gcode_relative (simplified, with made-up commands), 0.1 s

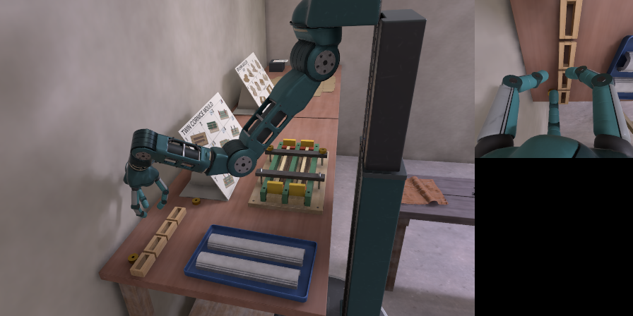R 537 239 110, 0 0 -100, -86 51 0, 38, tips 0 -20 153, 27 15 152, -27 15 152. Base. Camera 10 947 701, 28 -84 -47, -96 -27 -8

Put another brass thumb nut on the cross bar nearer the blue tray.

G91 G1 X2.5 Y12.7 Z-5.8 A0.0 B0.0 C3.4 S38.2
